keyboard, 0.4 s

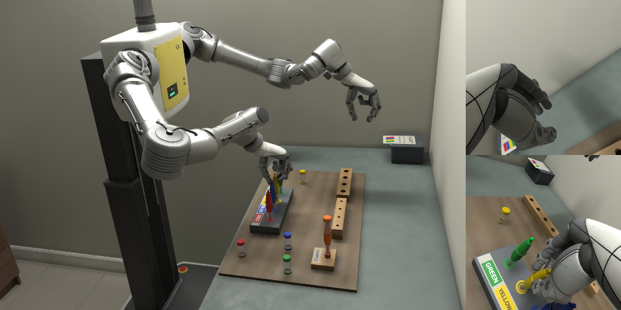R 70 672 1250, 2 100 1, 97 -2 24, 13, tips 15 31 134, 26 59 135, 6 63 133, -11 47 60. L 370 534 1366, 0 100 0, -96 0 28, 28, tips 15 -29 134, 26 -72 136, 7 -73 135, -11 -44 71. Camera 793, -4 42 91, 100 10 0

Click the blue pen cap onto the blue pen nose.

R> r4 s1 z33 thumb -1 -11 0 index 0 18 1 middle 1 16 2 ring 0 -3 10
